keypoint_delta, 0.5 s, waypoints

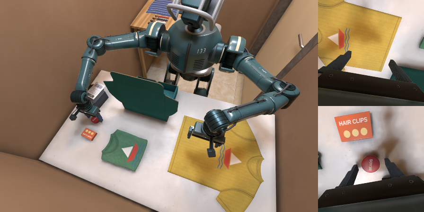R -422 809 384, -3 100 -7, -94 0 34, 77. L 164 660 196, 0 100 0, -94 0 35, 110. Base. Camera 832, -4 87 49, 100 4 0

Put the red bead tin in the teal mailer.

R500511500 B500500500
